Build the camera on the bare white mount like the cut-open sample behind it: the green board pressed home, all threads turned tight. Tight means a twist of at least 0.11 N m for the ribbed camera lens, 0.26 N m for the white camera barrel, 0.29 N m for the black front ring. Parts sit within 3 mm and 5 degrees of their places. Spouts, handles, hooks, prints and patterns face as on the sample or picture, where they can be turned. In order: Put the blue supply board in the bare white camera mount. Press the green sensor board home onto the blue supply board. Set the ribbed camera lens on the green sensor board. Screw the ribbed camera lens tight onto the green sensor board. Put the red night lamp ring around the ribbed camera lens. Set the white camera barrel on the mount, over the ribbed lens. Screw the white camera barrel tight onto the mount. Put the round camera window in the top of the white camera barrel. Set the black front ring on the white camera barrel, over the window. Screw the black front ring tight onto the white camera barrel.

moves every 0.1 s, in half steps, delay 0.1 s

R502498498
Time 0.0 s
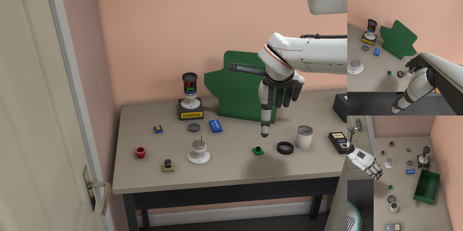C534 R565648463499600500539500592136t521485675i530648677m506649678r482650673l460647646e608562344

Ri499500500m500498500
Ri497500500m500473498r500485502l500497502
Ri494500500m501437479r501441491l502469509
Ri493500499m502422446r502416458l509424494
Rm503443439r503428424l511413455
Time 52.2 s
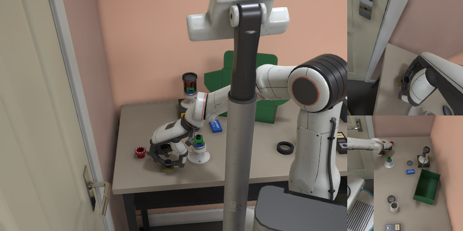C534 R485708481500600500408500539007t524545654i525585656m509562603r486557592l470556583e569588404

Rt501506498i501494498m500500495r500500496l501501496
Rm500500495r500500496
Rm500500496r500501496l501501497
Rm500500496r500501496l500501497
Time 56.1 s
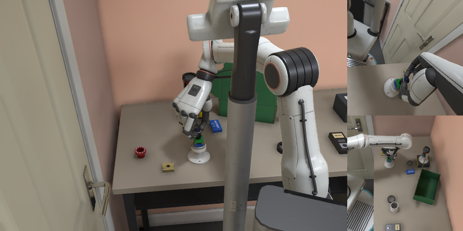C534 R512684494500600500434500425007t524545654i525584656m509564589r486560580l469559572e563594429

hold
R498498496
R498496496
R500496496
R504496496
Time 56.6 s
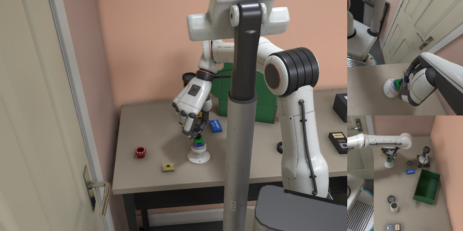C534 R512684494500600500434500425007t524545654i525584657m509564589r486560580l469559572e563594429

R506500498
R504506498
R502510498
R502498498
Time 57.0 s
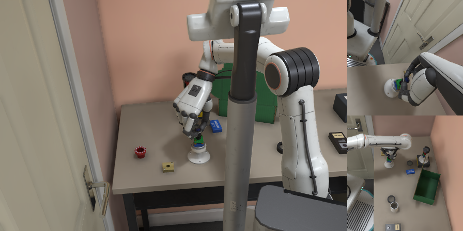C534 R512685494500600500434500425007t524545654i525584656m509564589r486560580l469559572e563594429

hold
hold
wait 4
R502500496
R504502496
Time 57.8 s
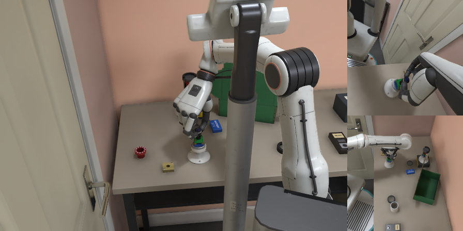C534 R512684494500600500434500425007t524545654i525584657m509564589r486560580l469559572e563594429

R504506496
R504510498
R502498498
hold
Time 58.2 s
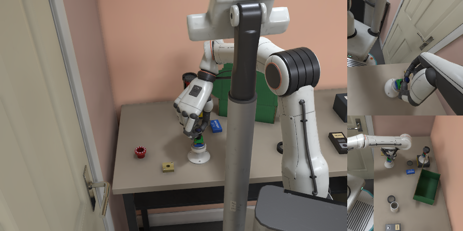C534 R513685494500600500434500425007t524545654i525584656m509564589r486560580l469559572e563594428

hold
hold
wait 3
R502500496
R504502496
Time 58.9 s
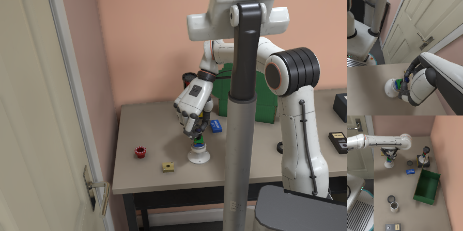C534 R513685494500600500434500425007t524545654i525584657m509564589r486560580l469559572e563594428

R504506496
R502510496
R502512496
R502496498
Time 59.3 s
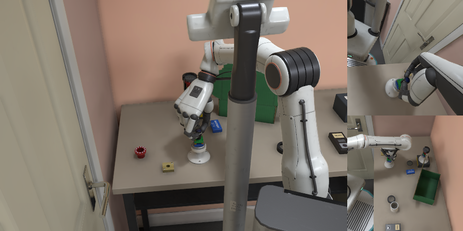C534 R513686494500600500434500425007t523545654i525584656m509564589r486560580l469559572e563594429

hold
R502496496
hold
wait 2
R502498496502506500500
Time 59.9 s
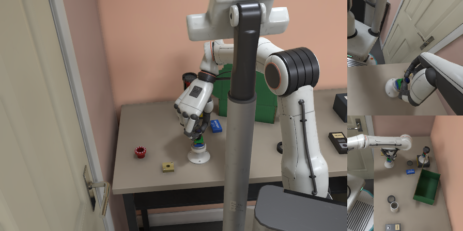C534 R513686494500600500434500425007t523545654i525584657m509564589r486560580l469559572e563594429

R502500496502522500500
R502500496500540500500
R504500498500558500500
R504500498502566500500t503509497r500501499
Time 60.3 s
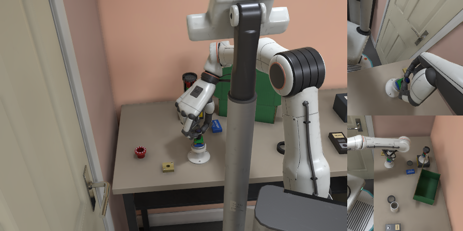C534 R513686494500600499419500441007t523545654i525584656m509564589r486560580l469559572e565593426

R504500498504570500500
R506500498504570502500
R506498498504568502500
R506498496504570500500
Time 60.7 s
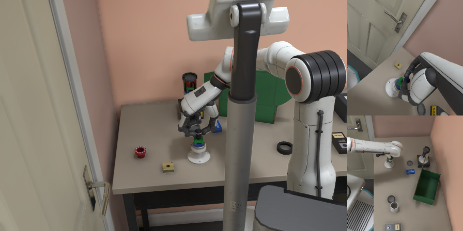C534 R513686494500600499401500489007t524546654i525585657m509564589r486561579l469559572e570589412

R506498496504570500500
R506500496504570500500
R506500496504570498500
R506498496504568498500t502506498i502490496
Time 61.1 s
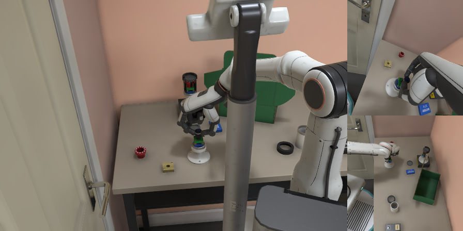C534 R513686494500600499408500540006t525547654i525586657m509564589r486561579l469559572e574588396

R506500496504564500500
R506500496504558500500
R506500496502552500500
R504502496502548498500
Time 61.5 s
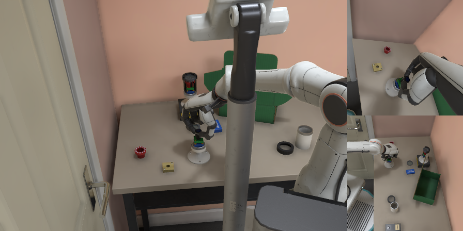C534 R514686494499600499436500577006t526548654i525587657m509564589r486561579l469559572e579589385

R504502494502546498500
R504502494502548498500
R506502494502552496500
R504502494500562498500
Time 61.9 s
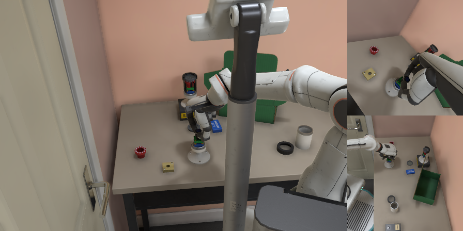C534 R514686494500600500467500595006t526548654i525587657m509564589r486561579l469559572e583589383

R504502494500570500500t499505498
R504504494500570500500
R504504494500570498500
R504504492500570498500
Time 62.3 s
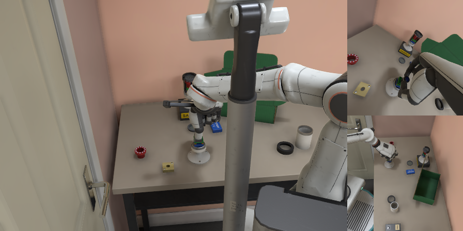C534 R514686494498600500517500598006t526548654i526587657m509564589r486561579l469559572e582589389

R504504492500570498500
R504504492500570498500
R504504492498568498500
R504504492498568498500
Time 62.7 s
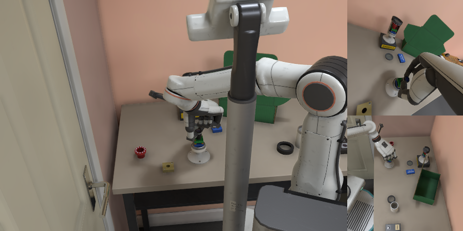C534 R514686494499600501564500577006t526548654i526586657m509564589r486561579l469559572e572588399

R504504492498570498500
R505504490498570500500
R505504490498570500500
R503506490498570500500
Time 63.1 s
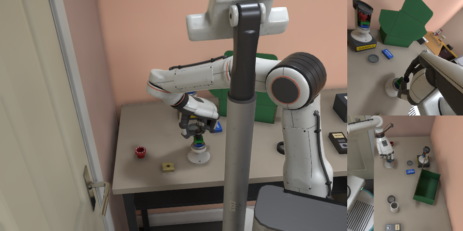C534 R514686494499600501594500535006t527546655i526585657m509564589r486561579l469559572e559590410

R503504490498570500500
R503504490498570500500
R503504490500570500500
R501504490500570500500
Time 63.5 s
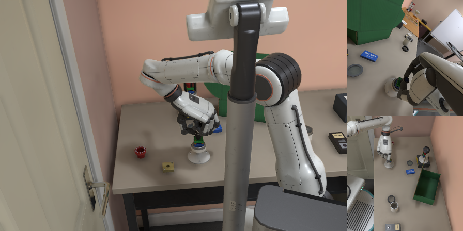C534 R514686494500600500599500484007t527545654i526583656m509564589r486561579l469559572e550594421

R500504492498570500500
R500504492498570500500t497509497
R500502492500570502500
R500502492500568502500
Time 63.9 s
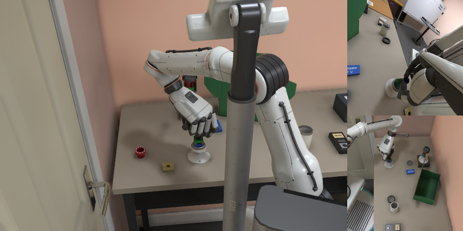C534 R514686493500600501578500437008t526544654i526583656m509564589r486561579l469559572e547599431

R500502492500570502500t499508498i501495497
R500502494500560500500t500504499i500498499
R500500494498548500500t501500500i500501500
R500500494500526502500t501499500i500502500
